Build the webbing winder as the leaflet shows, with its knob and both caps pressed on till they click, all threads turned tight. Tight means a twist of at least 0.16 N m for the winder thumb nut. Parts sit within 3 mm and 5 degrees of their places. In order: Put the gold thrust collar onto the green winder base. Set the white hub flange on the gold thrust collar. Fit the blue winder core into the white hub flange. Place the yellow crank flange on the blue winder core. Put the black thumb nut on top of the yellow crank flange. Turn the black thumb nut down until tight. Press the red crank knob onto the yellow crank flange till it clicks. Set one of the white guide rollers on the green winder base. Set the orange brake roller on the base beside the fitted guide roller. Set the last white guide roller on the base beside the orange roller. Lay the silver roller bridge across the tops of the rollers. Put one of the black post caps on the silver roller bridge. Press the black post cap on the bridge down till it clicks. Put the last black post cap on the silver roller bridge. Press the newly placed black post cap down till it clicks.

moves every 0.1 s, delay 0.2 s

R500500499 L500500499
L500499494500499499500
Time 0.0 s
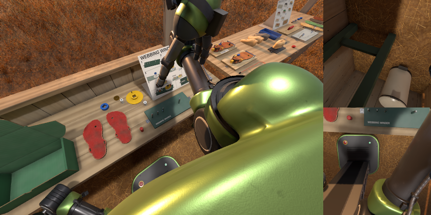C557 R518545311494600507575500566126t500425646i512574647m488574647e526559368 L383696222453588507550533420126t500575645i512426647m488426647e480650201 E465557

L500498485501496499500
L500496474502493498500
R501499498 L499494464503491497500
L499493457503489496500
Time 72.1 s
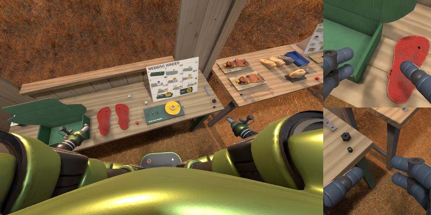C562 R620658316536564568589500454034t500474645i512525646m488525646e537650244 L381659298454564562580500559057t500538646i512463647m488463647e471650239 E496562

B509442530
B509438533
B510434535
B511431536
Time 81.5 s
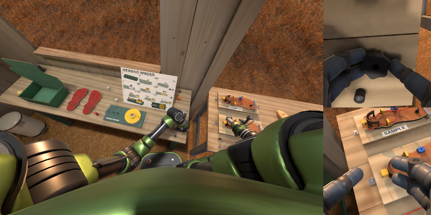C562 R620659316535565568589500454034t500474645i512525646m488525646e538650244 L541702312500600500593500464027t500522646i512478647m488478647e464651257 E496562

L485475503500493500500m500513496
L474473506500488500500i500514496
L463475509500483500500
L456478511500479500500
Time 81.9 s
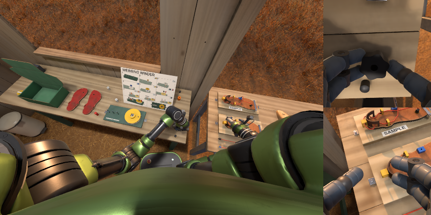C562 R620659316535565568589500454034t500474645i512525646m488525646e538650244 L538696313500600500595500469024t500519645i512478647m488478646e463651256 E496562

L453481512500477500500
L452483513500477501500
L452485513500477501500
L451486513500477501500
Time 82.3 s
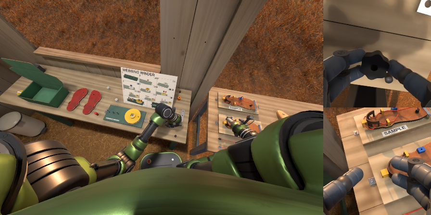C562 R620659316535565568589500454034t500474645i512525646m488525646e538650244 L523689317501600499600499493024t500519645i512478647m488478646e456652251 E496562

L452487512501476500500
L451488512501476501500
L452489512500477501500
L451489513500477501500
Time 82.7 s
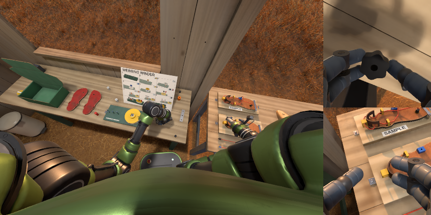C562 R620659316535565568589500454034t500474645i512525646m488525646e538650244 L506684321501600500598499521024t500519645i512478647m488478646e451653245 E496562

L452490513500477501500
L452491513501477501500
L452493513500477501500
L452493513500477500500
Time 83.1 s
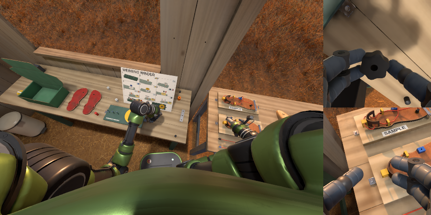C562 R620659316535565568589500454034t500474645i512525646m488525646e538650244 L490681326500600499588500547024t500519645i512478647m488478646e449653241 E496562

L452494513500476500500
L452494513501476501500
L452496512501477501500
L452498512500477501500
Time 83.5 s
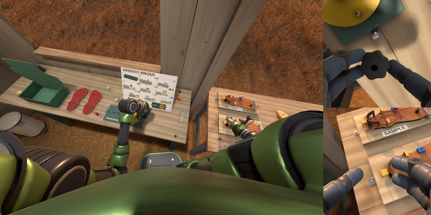C562 R620659316535565568589500454034t500474645i512525646m488525646e538650244 L473678330501600499571500570024t500519645i512478647m488478646e449653239 E496562

L455501511500478501500t500486495
L459504511500480501500
L467508509500484501500
L475511506500488501500
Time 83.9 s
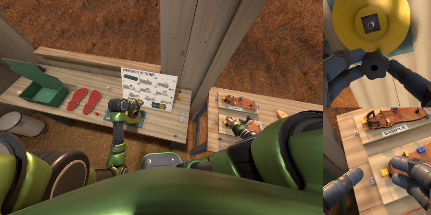C562 R620659316535565568589500454034t500474645i512525646m488525646e538650244 L457678335501600500550500587024t500519645i512478647m488478646e450653239 E496562

L485509503501493501500
hold
L498501500
hold
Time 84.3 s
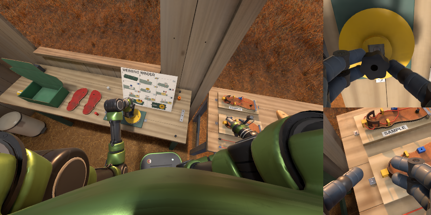C562 R620659316535565568589500454034t500474645i512525646m488525646e538650244 L449681337500600500538500593024t500519645i512478647m488478646e450653239 E496562

L500500499500500500500
hold
hold
hold
L501499499
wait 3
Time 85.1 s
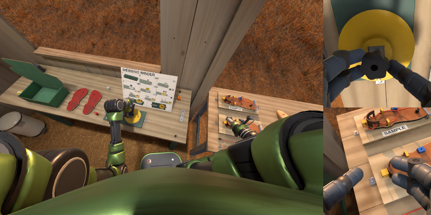C562 R620659316535565568589500454034t500474645i512525646m488525646e538650244 L449682337500600500537500593024t500519645i512478647m488478646e450653239 E496562

L500502500
L499505500
L499508500
L500509500
L500508500
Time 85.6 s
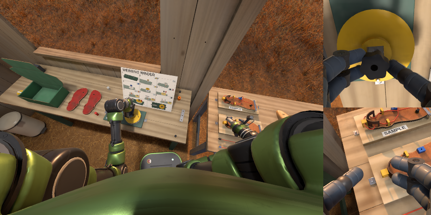C562 R620659316535565568589500454034t500474645i512525646m488525646e538650244 L449683337500600500537500593024t500519645i512478647m488478646e450653239 E496562

L500507499
L500505499
hold
hold
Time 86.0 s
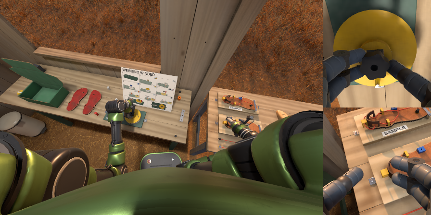C562 R620659316535565568589500454034t500474645i512525646m488525646e538650244 L449686337500600500537500593024t500520645i512478647m488478646e450653238 E496562

hold
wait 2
L500500499500511500500
L500500499500523500500
L500500498500532500500
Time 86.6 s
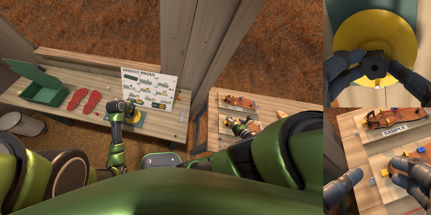C562 R620659316535565568589500454034t500474645i512525646m488525646e538650244 L449686337500600500538500593024t500520645i512478647m488479646e450653238 E496562

L500500498500536499500
L500500498500545499500
L501500498500553499500
L501500498501542499500
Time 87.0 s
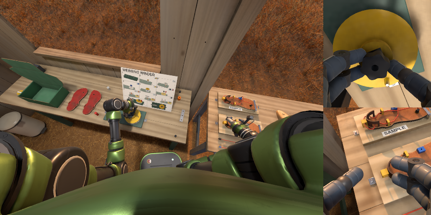C562 R620659316535565568589500454034t500474645i512525646m488525646e538650244 L449686337500600500569501573024t500520645i512479646m488479646e450653241 E496562

hold
L500500499500507500500
hold
hold
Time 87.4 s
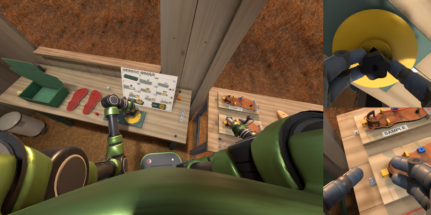C562 R620659316535565568589500454034t500474645i512525646m488525646e539650244 L449686337500600500593500537024t500520645i512479646m488479646e449653248 E496562

Lt500489497i500510497m500510497
Lt500496499i500504499m500503499
Lt500501500i500499500m500499500
Lt500502500i500498500m500498500
Lt500503500i500497500m500497500
Lt500504500i500496500m500496500
Lt500507500i500494500m500493500
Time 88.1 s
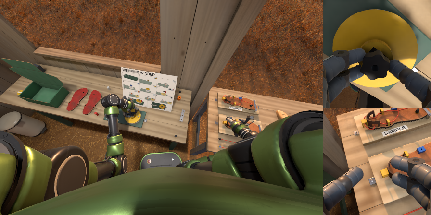C562 R620659316535565568589500454034t500474645i512525646m488525646e538650244 L449686337500600500593500536029t500522645i512477647m488477646e449653249 E496562

Li500496500m500496500
hold
hold
hold
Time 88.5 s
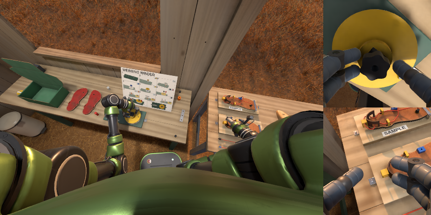C562 R620659316535565568589500454034t500474645i512525646m488525646e538650244 L449686337500600500593500536041t500529645i512472647m488472647e449653249 E496562

L500499499
L499498499
L495497497
L491497494
L490498488
L492499482
L491499480
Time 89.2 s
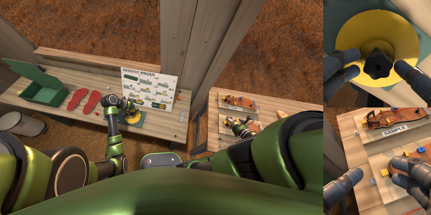C562 R620659316535565568589500454034t500474645i512525646m488525646e538650244 L448686336500600500593500536041t500530645i512471647m488472647e449653248 E496562

L488500481t500496500
L483500488t500493499
L480500496500500500500t500492499
L479500506t500490499
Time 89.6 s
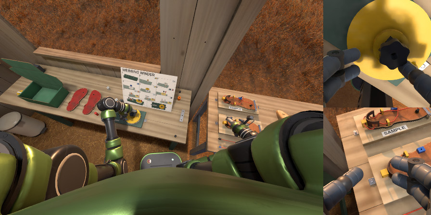C562 R620659316535565568589500454034t500474645i512525646m488525646e538650244 L445685330500600500593500536047t500535646i512471647m488472647e449653244 E496562

L481500515t500489498
L486500523
L493500527
L503501523t500505501
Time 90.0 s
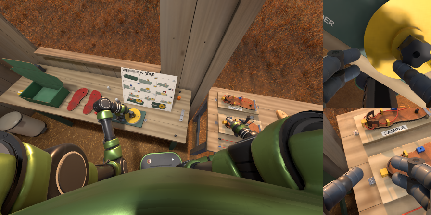C561 R620659317535564568589500454034t500474645i512525646m488525646e538650245 L439686330501600500594500535036t500525645i512471647m488472647e449653247 E496562

L511501518t500508502
L517500509t500510503
L520500501t500512503
L521500492t500514503
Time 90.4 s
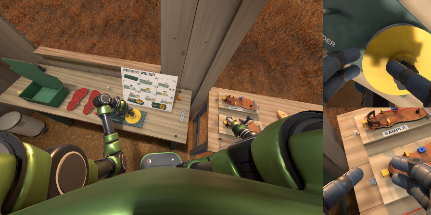C562 R620659316536565568589500454034t500474645i512525646m488525646e539650244 L438686337500600500593500536031t500520643i512471647m488472647e447653252 E496562

L520501484t500515503
L516501475t500512502
L507501474
L497500478t500499500
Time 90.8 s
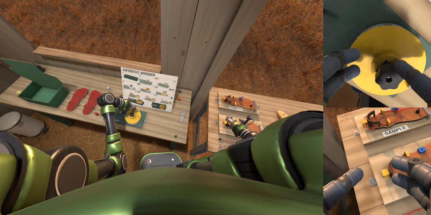C562 R620659315536565568589500454034t500474645i512525646m488525646e539650243 L444685337500600500593500537045t500533646i512471647m488472647e448653249 E496562

L490501484t500497499
L485501491t500494499
L483500496t500492499
L486500499t500489499
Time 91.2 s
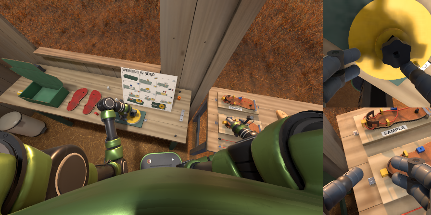C562 R620659316535564568589500454034t500474645i512525646m488525646e538650245 L445686331500600500593500536050t500538647i512471647m488472647e449653244 E496562

Lt500486498
Lt500485498
Lt500489498
hold
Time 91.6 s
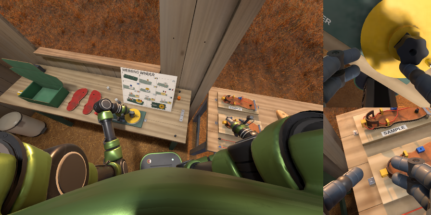C561 R619659316535565568589500454034t500474645i512525646m488525646e538650245 L440686329500600499594500535045t500533646i512471647m488472647e449653244 E496562

Lt500498499
L498499503t500502500
L494499508t500504501
L491499514t500506501
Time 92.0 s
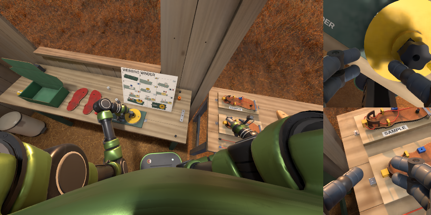C562 R620659316535565568589500454034t500474645i512525646m488525646e539650244 L440686329500600500593500536033t500522644i512471647m488472647e450653244 E496562

L493500520t500507502
L498500523t500510502
L506501521t500512503
L513501516t500514503
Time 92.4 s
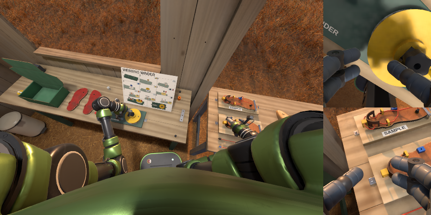C562 R620659316535564568589500454034t500474645i512525646m488525646e539650245 L438686333500600500593500536032t500521643i512471647m488472647e448653248 E496562

L519501508t500516503
L523501499t500517503
L522501489t500516502
L519501481t500511501
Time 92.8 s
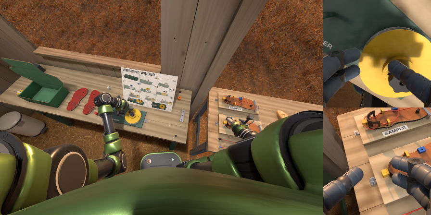C562 R620659316536565568589500454034t500474645i512525646m488525646e539650244 L440686339500600500593500537035t500524644i512471647m488472647e448653252 E496562

L511500478t500504500
L503500479t500496500
L495500482t500492499
L488500486t500491499
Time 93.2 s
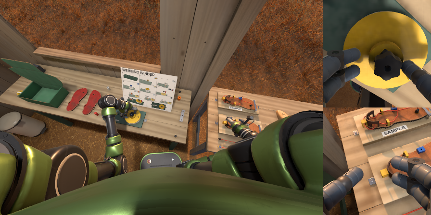C562 R620659316535565568589500454034t500474645i512525646m488525646e538650244 L445686335500600500593500536051t500539646i512471647m488472647e448653247 E496562

L484500492t500492499
L481500499t500491499
L480500508t500489499
L481499517t500488498
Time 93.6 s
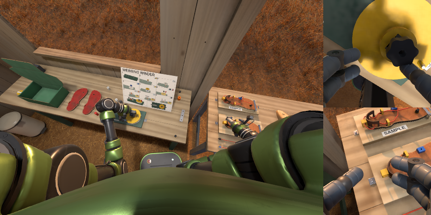C562 R620659316535565568589500454034t500474645i512525646m488525646e538650244 L443686329500600500593500536049t500537646i512471647m488472647e449653243 E496562

L486499526t500489498
L493499530t500496499
L505501524t500502501
L513501516t500506502
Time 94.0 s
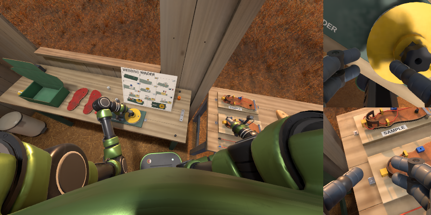C561 R620658317535564568589500454034t500474645i512525646m488525646e538650245 L438686333500600500594500535033t500522644i512471647m488472647e448653249 E496562

L518500507t500509502
L521500499t500512503
L523500490t500514503
L524501486t500516503
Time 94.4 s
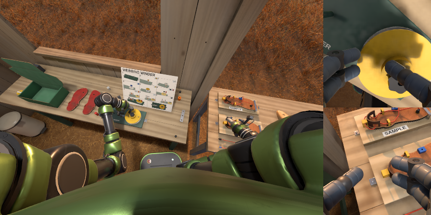C562 R620659316535565568589500454034t500474645i512525646m488525646e539650244 L440686338500600500593500536030t500518643i512471647m488472647e447653252 E496562

L523502485t500514502
L516502493t500505501
L509500500t500499500
Lt500495499
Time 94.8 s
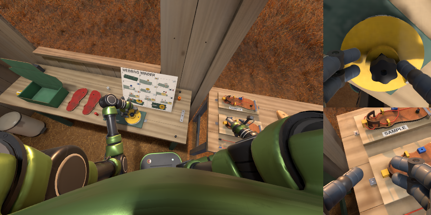C562 R620659315535565568589500454034t500474645i512525646m488525646e538650243 L447687336500600500593500537045t500534646i512471647m488472647e449653248 E496562

Lt500494499
hold
hold
L495499497
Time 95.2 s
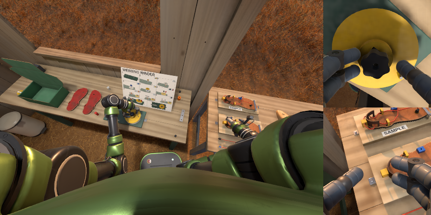C562 R620659316535565568589500454034t500474645i512525646m488525646e539650244 L449687337500600500593500536043t500532646i512471647m488472647e449653248 E496562

L491498494
L490498488
L492499483
L491500480
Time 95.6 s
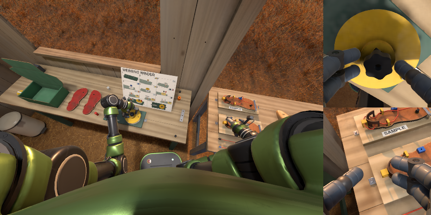C562 R620659316535565568589500454034t500474645i512525646m488525646e538650244 L448687336500600500593500536042t500530645i512471647m488472647e449653248 E496562

L488500481t500495499
L484500488t500493499
L480500496t500491499
L479500506t500490499
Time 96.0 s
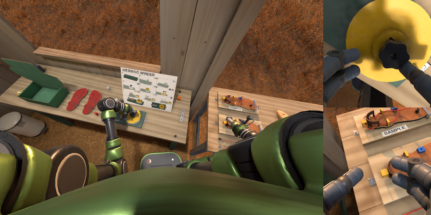C562 R620659316535565568589500454034t500474645i512525646m488525646e538650244 L445686330500600500593500536047t500536646i512471647m488472647e449653243 E496562

L480500515t500489499
L485500524t500492499
L491500528
L501501528t500504501
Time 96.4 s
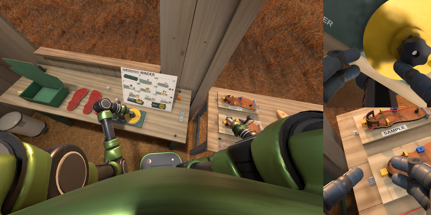C561 R620659317535564568589500454034t500474645i512525646m488525646e538650245 L439687330501600499594500535037t500525645i512471647m488472647e449653246 E496562

L509501525t500507501
L519500517t500509501
L526499505t500507501
L528500492
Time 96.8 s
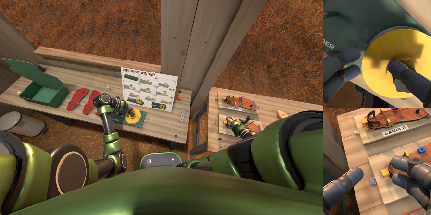C562 R620659316535565568589500454034t500474645i512525646m488525646e539650244 L438687338500600500593500536035t500523644i512471647m488472647e447652252 E496562

L525501484
L517501486
hold
hold
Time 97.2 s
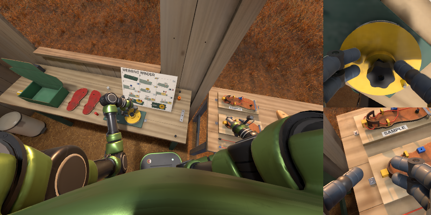C562 R620659316535565568589500454034t500474645i512525646m488525646e538650244 L447687339500600500593500536041t500530645i512471647m488472647e448653251 E496562

hold
hold
L500499499500485500500
L500499499500469500500
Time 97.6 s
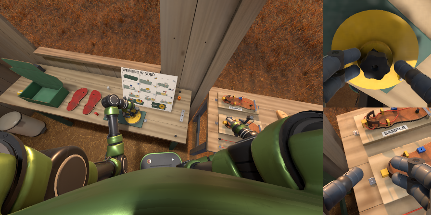C562 R620659316535565568589500454034t500474645i512525646m488525646e538650244 L449687337500600500593500536041t500530645i512471647m488472647e449653249 E496562

L500499499500457500500
L499499499501454500500
L499499500501454500500
L499500500501457500500
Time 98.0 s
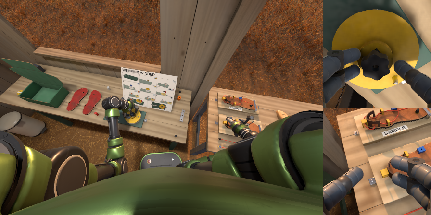C562 R620659316535565568589500454034t500474645i512525646m488525646e538650244 L449687337500600499579500561041t500530645i512471647m488472647e450653244 E496562

L500499500501469500500
hold
hold
hold
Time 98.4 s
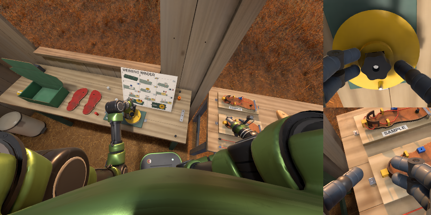C562 R620659316535565568589500454034t500474645i512525646m488525646e538650244 L448687337500600500540500592041t500530645i512471647m488472647e450653238 E496562

hold
Lt500495500i500505500m500505500
hold
L500500499t500495500i500505500m500505500
Lt500495500i500505500m500505500
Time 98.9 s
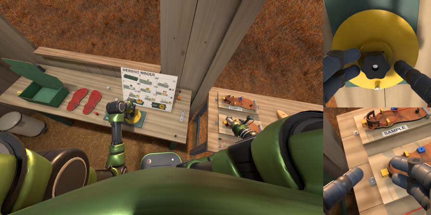C562 R620659316535565568589500454034t500474645i512525646m488525646e538650244 L449687337500600500536500593040t500529645i512472647m488472647e450653237 E496562

Lt500495500i500505500m500505500
Lt500495500i500505500m500505500
Lt500499500i500501500m500501500
Lt500492497i500507498m500506498
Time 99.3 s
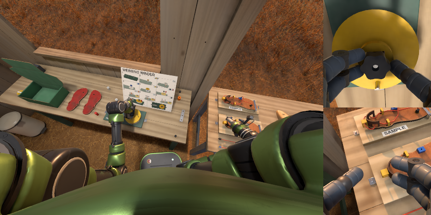C562 R620659316535565568589500454034t500474645i512525646m488525646e538650244 L449687337500600500536500593029t500523646i512477647m488478647e450653237 E496562

Lt500484493i500513495m500512495
Lt500479491i500517494m500517494
hold
Li500517494m500517494
L500499498500512500500
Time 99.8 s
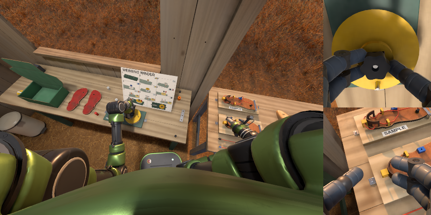C562 R620659316535565568589500454034t500474645i512525646m488525646e538650244 L449687337500600500536500593024t500520645i512479646m488479646e450653237 E496562

L500499498500533500500
L500499498500552500500
L501499498500563500500
L501499498500567500500
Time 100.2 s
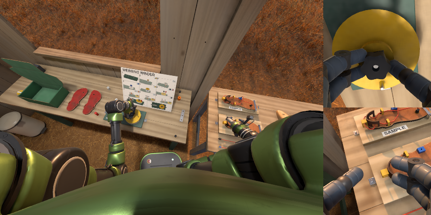C562 R620659316535565568589500454034t500474645i512525646m488525646e538650244 L449687337500600500555500584024t500521645i512480646m488480646e450653239 E496562

L500499498500568499500
L500499498500555499500
L500499499500533499500
L500499499500514499500
